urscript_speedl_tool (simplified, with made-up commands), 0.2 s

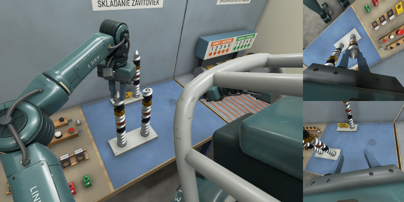R 223 426 566, -60 64 48, 63 0 78, 62. L -91 356 442, -1 100 -1, -95 -1 30, 25. Base. Camera 651, 5 64 76, 100 -7 0

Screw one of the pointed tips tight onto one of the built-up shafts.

right: speedl(in_tool([0.000, 0.000, 0.000, 0.00, 0.00, 0.00]), a=5)
right: rq_move(110)
left: speedl(in_tool([0.000, 0.000, 0.000, 0.00, 0.00, 0.00]), a=5)
left: rq_move(169)
set_base([0.000, 0.000, 0.00])
